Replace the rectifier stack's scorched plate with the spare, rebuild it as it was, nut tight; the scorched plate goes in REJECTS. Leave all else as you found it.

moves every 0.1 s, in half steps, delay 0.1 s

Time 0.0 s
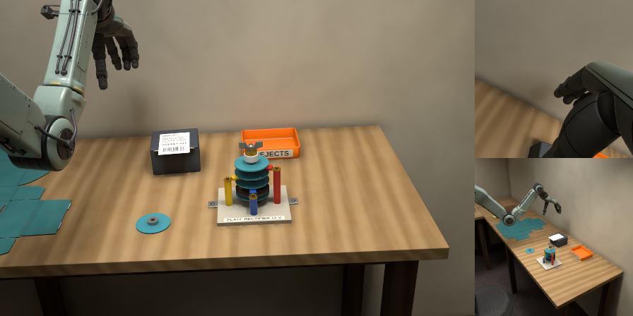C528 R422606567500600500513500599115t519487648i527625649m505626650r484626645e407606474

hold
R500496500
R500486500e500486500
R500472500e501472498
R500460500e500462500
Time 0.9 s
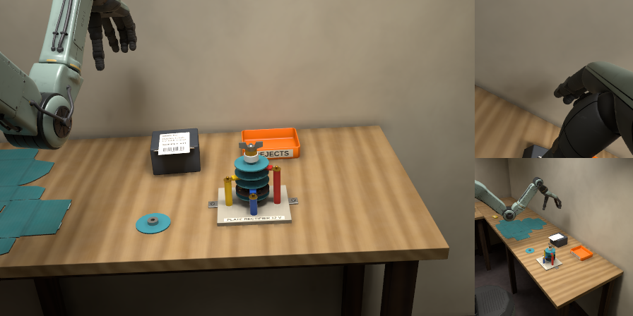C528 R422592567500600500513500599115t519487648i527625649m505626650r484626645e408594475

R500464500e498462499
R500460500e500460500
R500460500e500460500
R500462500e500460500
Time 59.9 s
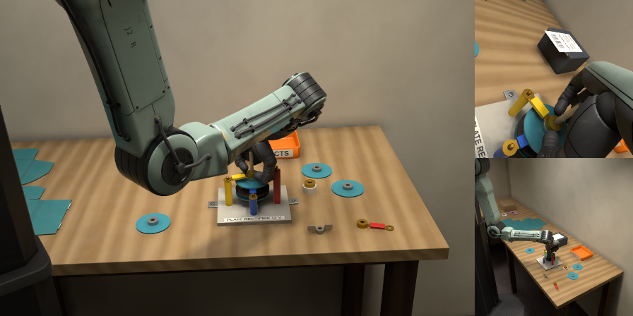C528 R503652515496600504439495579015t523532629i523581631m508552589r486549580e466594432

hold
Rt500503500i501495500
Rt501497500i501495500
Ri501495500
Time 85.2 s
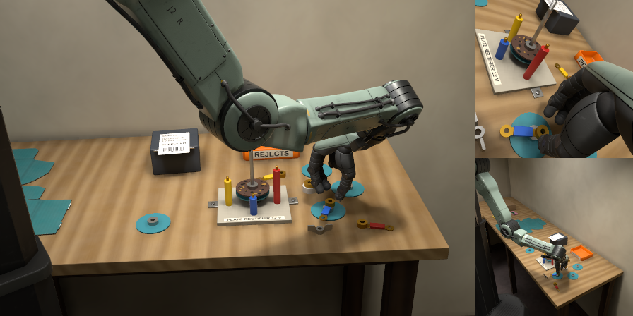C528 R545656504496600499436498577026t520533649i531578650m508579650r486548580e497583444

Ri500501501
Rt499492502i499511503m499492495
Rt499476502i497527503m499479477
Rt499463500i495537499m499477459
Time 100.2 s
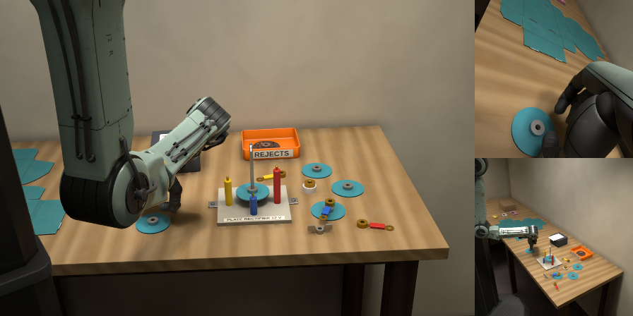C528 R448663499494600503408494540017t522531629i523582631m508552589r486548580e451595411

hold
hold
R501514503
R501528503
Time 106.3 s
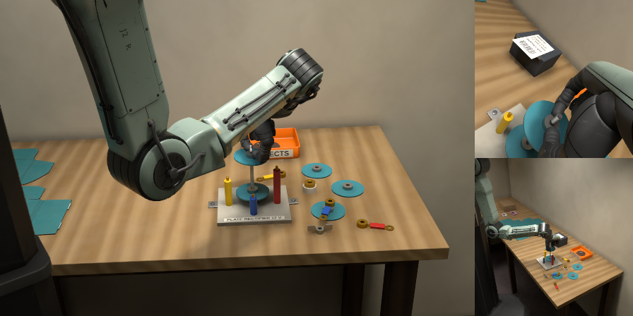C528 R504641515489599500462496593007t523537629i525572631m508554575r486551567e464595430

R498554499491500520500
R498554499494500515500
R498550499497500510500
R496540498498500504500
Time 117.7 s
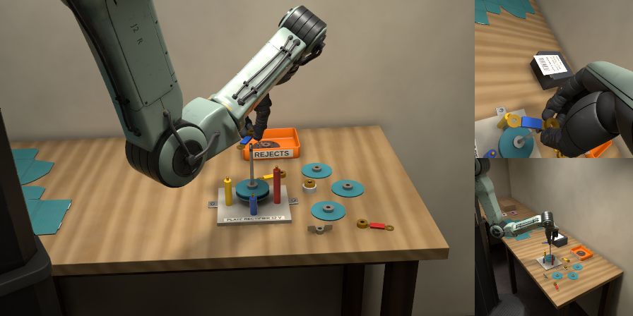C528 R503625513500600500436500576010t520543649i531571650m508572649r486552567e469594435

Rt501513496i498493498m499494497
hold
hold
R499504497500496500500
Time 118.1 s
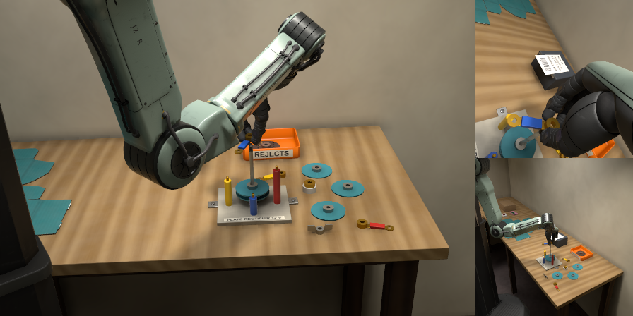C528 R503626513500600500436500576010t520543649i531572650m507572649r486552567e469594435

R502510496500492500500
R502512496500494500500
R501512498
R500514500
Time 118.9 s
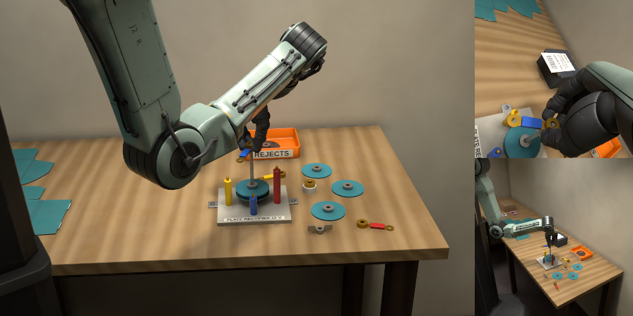C528 R503631513500600500433500574010t520543649i531572650m507572649r486552567e469594435

hold
R498502499500496500500
R500518500500484500500
R500536500500474500500
R500544500500468500500i498491497
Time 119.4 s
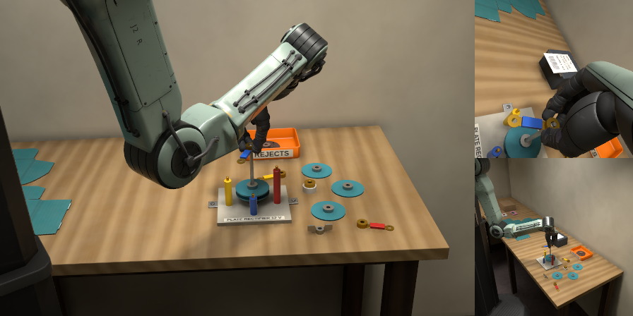C528 R503634513500600500427500568010t519543649i531572650m507572649r486552567e470593437

R500544500500466500500t501515495m500492497
R500544500500466500500t502517494i498490496
R500542500500468500500t502518494m500491497
R500542500500476500500
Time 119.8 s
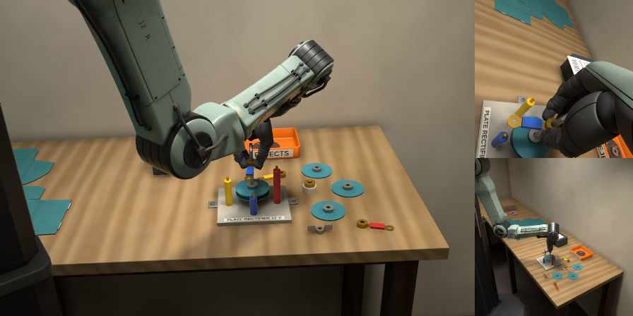C528 R503644513500600500412500547010t519543649i531571650m507572649r486552567e474591442

R500538500500486500500
R500524500500494500500
hold
Rt502515495i499491498m500493497
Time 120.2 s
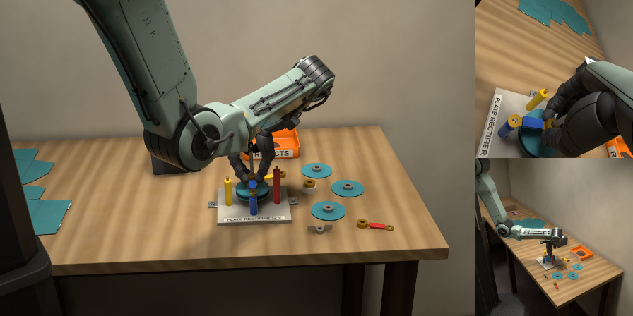C528 R503651513499600500408499538010t519543649i531571650m507572650r486552567e476591443

Rt501513496i499493498m501494497
hold
R500498500500498500500
R500500500
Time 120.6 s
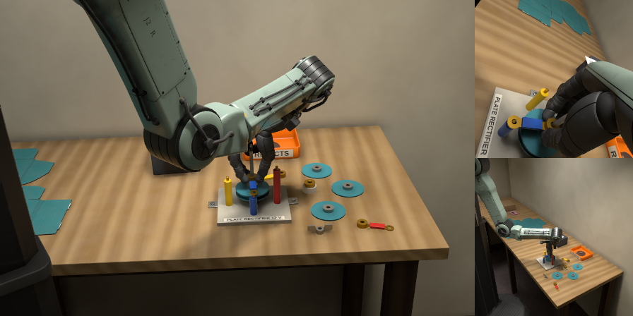C528 R503651513499600500408500538011t519542649i531571650m508573649r486552567e475591443

R500506500
R501514498
hold
R500504500
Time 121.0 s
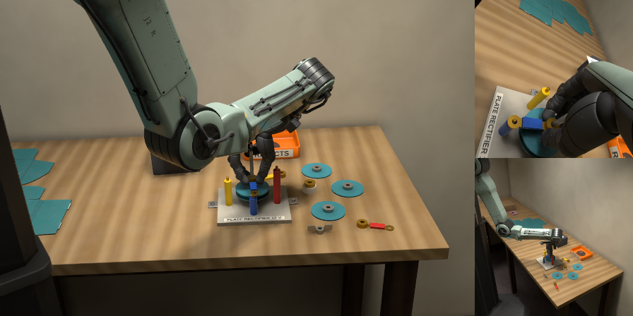C528 R503652513499600500407499537011t519542649i531571650m509573649r486552567e476591444

Rt502515495i498492497m499492497
Rt502514495
R500500500t503517495i498491497m499491497
R500494500t503519494i498490497m500491496
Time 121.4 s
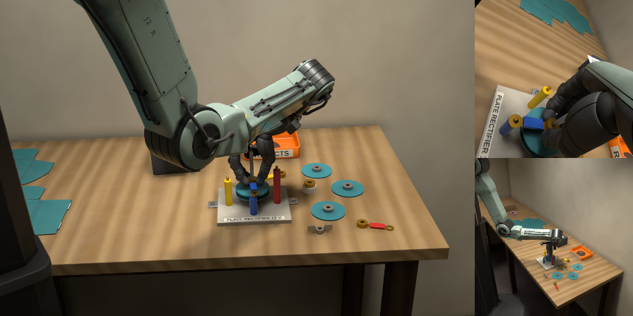C528 R503652513499600500407499537010t519542649i531571650m508573650r486552567e476591444

R500488500t503516495i498492497m500492496
R500490500t502513496i498492498m500494497
hold
Rt501513496
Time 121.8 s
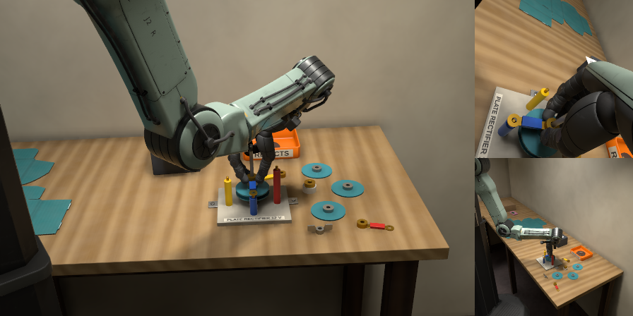C528 R503651513500600500407500537011t520542649i531572650m508572649r486552567e476591444

hold
hold
R500498500
hold
R500506500
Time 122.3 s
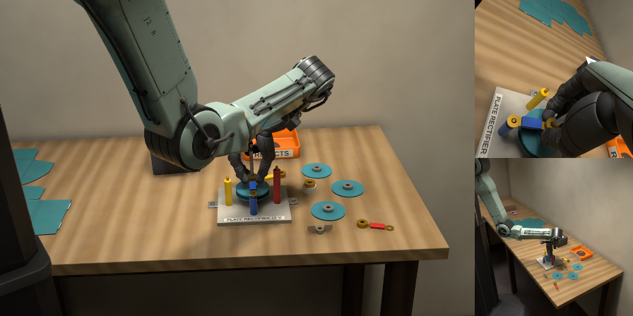C528 R503651513499600500407500537011t520542649i531572650m508572649r486552567e476591444

R499516497
R499514497
hold
Rt502515495i499491497m500493498
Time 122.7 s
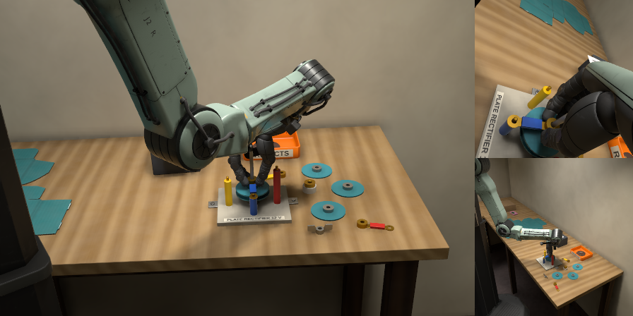C528 R503653513499600500407499537011t520542649i531571650m508572649r486552567e476591444

Rt502517494
Rt501514496i499492497m500494498
Rt500504499i499498499m500498499
R500504500t500499500i499501500m500501500
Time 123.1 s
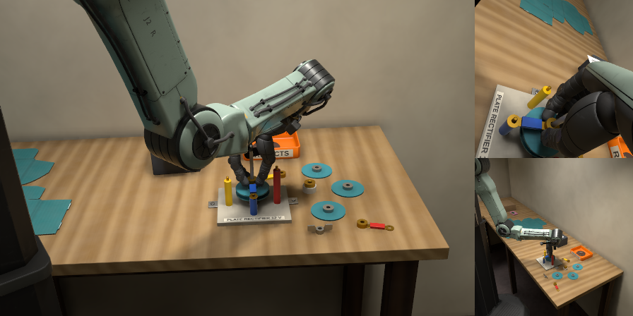C528 R503653513499600500407499537010t520542649i531571650m508572649r486552567e476591444

hold
Rt500499500i500501500
Ri500501500m500502500
Rt500497500i500503500m500504501
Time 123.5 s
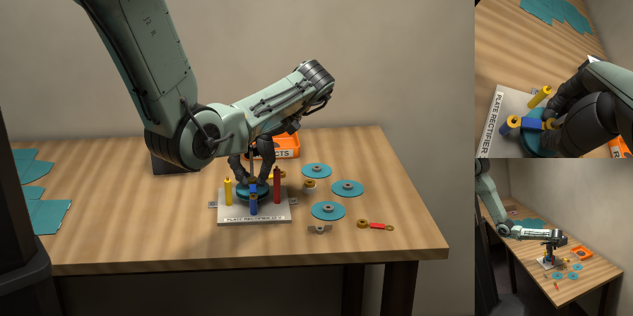C528 R503653513499600500407499537014t519540649i531573650m508573648r486552567e476591444

Rt500492500i499507500m500509501r500498503
Rt500493500i500507500m500511502r500497507
Rt500496500i500503500r500497508
R501496498500502500500m500501501r500498507
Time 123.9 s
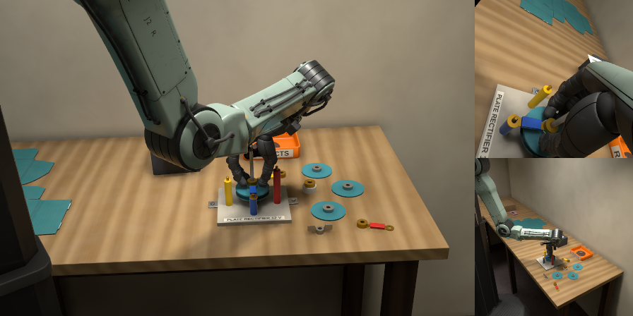C528 R503653513499600500407499537027t520535649i530580650m508582650r487549572e476591444

R501472498500506500500m500497500r500499505
R500448500500512500500i500499500m500496500r500500504
R500434500500522500500m500497500
R498428499500530500500
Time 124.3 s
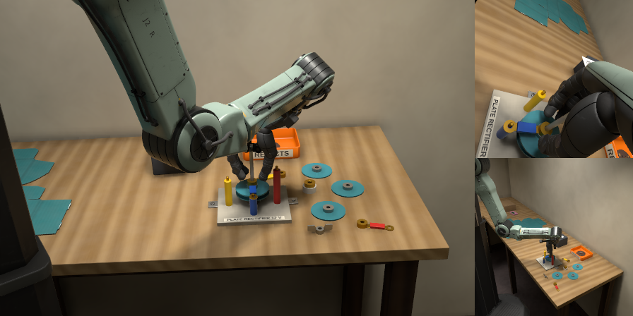C528 R504645513500600500410500544027t519533649i531579650m508580650r487548579e474592441

R498426499500534500500
R498426499500536500500
R498432499499534502500
R500440500499528502500
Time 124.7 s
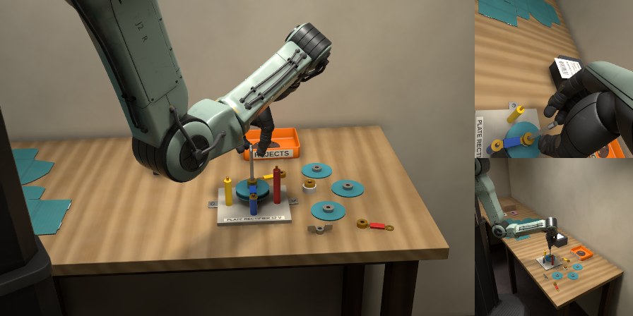C528 R503629513500600500425500566027t519533649i531579650m508579650r487548580e471593437

R500464500499516502500
R498490499500506500500
hold
hold
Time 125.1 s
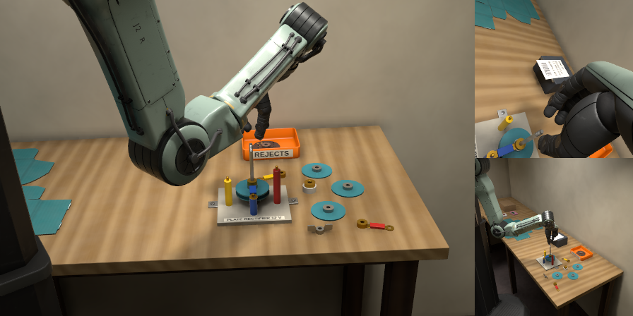C528 R503622513500600500432500574027t519533649i531579650m508579650r487548580e470593436

hold
Rt500495501i500507502m500496497
Rt500482502i497522503m499481483
Rt500466501i495535501m499473460
Rt500461498i491536497m500479453
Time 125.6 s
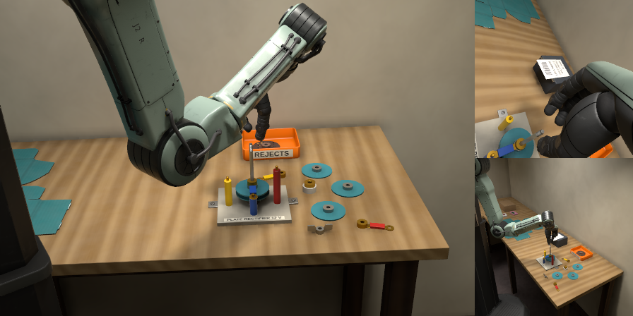C528 R503622513500600500432500573033t519527650i530588653m508572645r487548580e470593436

Rt500471496i493524495m501492463
Ri494512496
Rm501499493
Rm500501495
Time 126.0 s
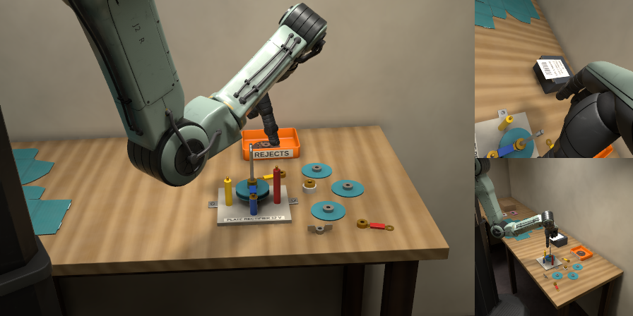C528 R503622513500600500432500573081t519488648i520625649m508551594r487548580e470593437

hold
hold
hold
hold
R514502496500504500500t500507502i500493502
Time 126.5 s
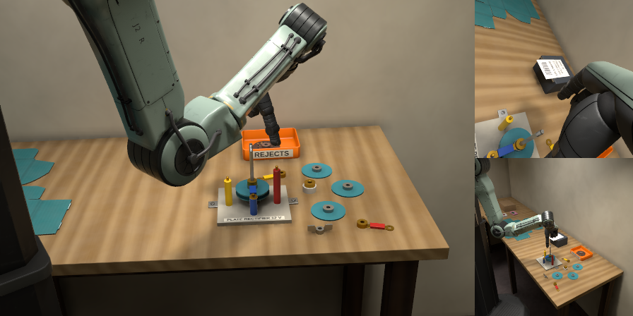C528 R503622513500600500432500573083t519487647i519625648m508552590r487548580e470593437

R528504495500508500500t500510502i500489502
R533506493502508501500t500513501i500487501
R532506492502508501500t500512500i500489500
R532510492502510501500t500509500i500490500
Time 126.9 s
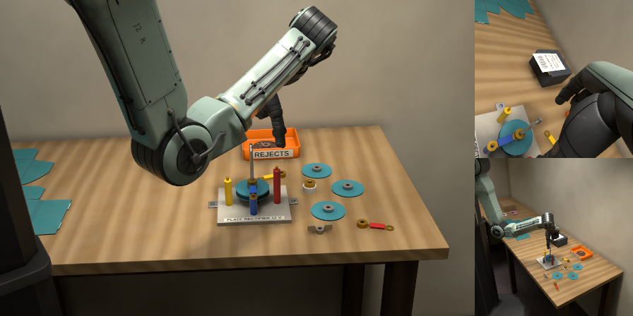C528 R509623512499600501436499577064t519499649i520612650m508552590r487548580e472593436

R532514492500510500500t500509500i500490499
R532518492500508500500t500508498i500489492
R536522493502510501500t500510492i501490487
R536524493502510501500t501510486i502491483
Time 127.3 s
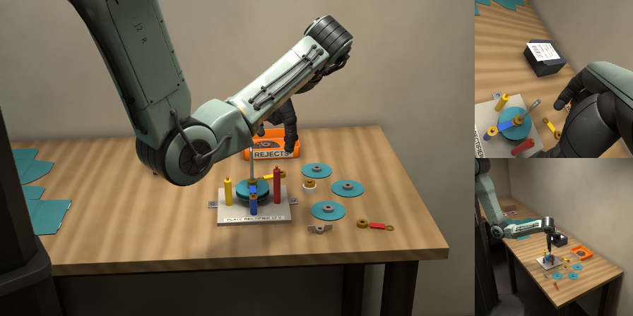C528 R517628510498600502443497582042t519513647i520595642m508552590r487548580e474593436

R533524491500508500500t502510482i502491488
R529526493501506498500t502508487i502491494
R528530495501506498500t502508493i501496498
R526532494500506500500t501504498i501497500
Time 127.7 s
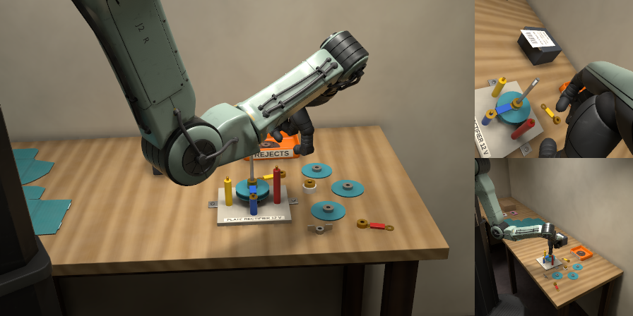C528 R524634508498600503447497585025t522525629i523585631m508552590r487548580e476592436

R527530492500506500500t500503500i500496500
R526532494503506499500t499500500
R523534495503506499500t500502500i500498500
R523534495500506500500t500500499
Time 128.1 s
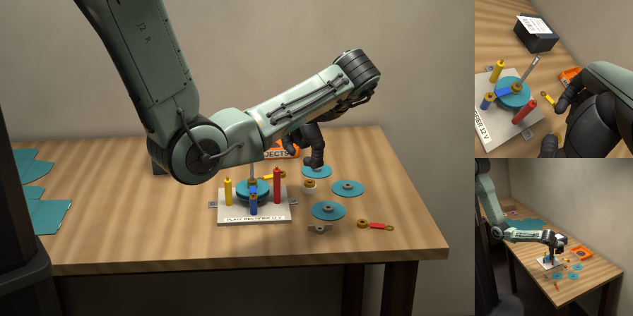C528 R530641507498600504451495587021t522527629i523582631m508552590r487548580e478592435

R523534495500506500500t501503499i501496499m500500499r500500499
R523534495501506498500t500501500i500500499m501500500r500499500
R522534494501506498500i500499500r500500501
R522534494t500502501i500502501r500500501
